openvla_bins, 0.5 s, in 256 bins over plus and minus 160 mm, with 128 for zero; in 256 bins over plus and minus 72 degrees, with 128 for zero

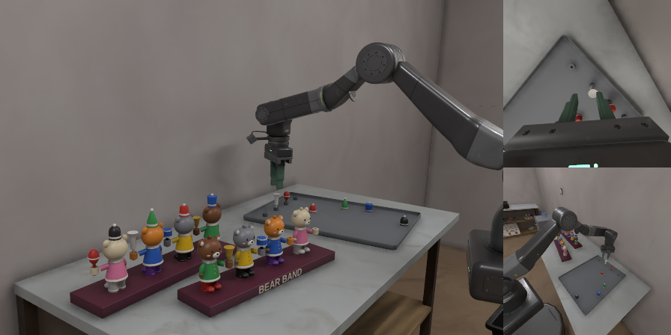R 80 50 1514, -2 98 20, -35 -19 92, 34. Base. Camera 458, 2 -98 -21

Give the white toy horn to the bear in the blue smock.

129 136 140 128 128 128 79 128 128 128
